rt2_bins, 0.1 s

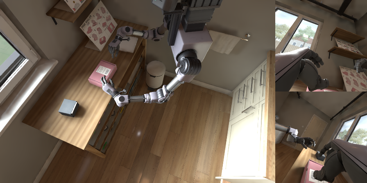R 511 -183 197, 25 55 -80, 53 61 59, 28, tips 15 17 124, 23 76 126, 5 43 74, -11 40 66, -27 37 59. L 580 30 177, 16 -97 -21, -70 4 -71, 45, tips 15 -17 124, 23 -76 126, 5 -77 126, -11 -40 66, -27 -37 59. Base. Camera 399 761 1286, -4 -47 -88, -99 12 -2

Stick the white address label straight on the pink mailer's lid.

1 128 128 128 128 128 128 181 128 128 128 128 128 128 128 128 128 128 128 128 128 128 128 128 128 128 128 128 128 135 128 128 128 128 128 128 128 128 128 128 128 128 128 128 128 128 128 128
